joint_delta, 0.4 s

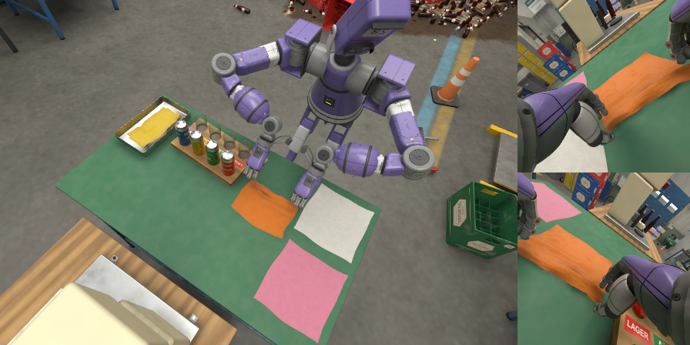R joints 111 42 -109 122 -143 73 -85, 482 -99 54, 1 1 -100, 100 -2 1, 31, tips 15 24 124, 21 70 125, 4 70 125, -12 70 122. L joints 109 43 -106 121 36 -73 91, 483 97 52, 1 0 -100, -100 2 -1, 32, tips 15 -24 124, 21 -70 125, 4 -70 125, -13 -70 122. Torso joints 444. Base. Camera 1026 172 1035, -48 -23 -85, -53 85 6

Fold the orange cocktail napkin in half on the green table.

R504505503506512501497500t500500500i500500500m500500500r500500500 L502505504507510499498501i500500500m500500500r500500500 B500500500
